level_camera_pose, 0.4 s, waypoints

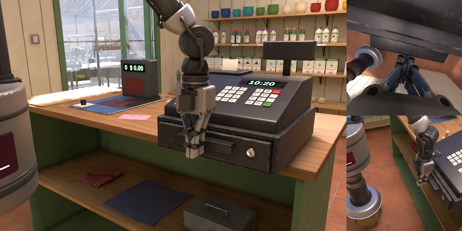R 50 263 678, 0 100 0, 80 0 -59, 0. Camera 1219, 0 25 97, 100 2 0
R512566419500600500580500441000

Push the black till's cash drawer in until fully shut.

R514566420500600500580500441000
